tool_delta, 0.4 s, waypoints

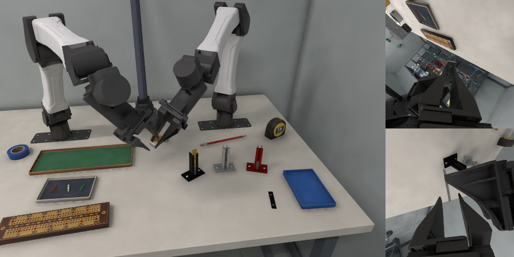R -108 395 585, 65 76 5, 58 -54 61, 35. L -102 421 619, -58 54 -61, 81 47 -35, 14. Camera 548, 0 52 85, 100 1 0

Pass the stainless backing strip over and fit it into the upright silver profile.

R499500501500500500465 L500500500500500500490
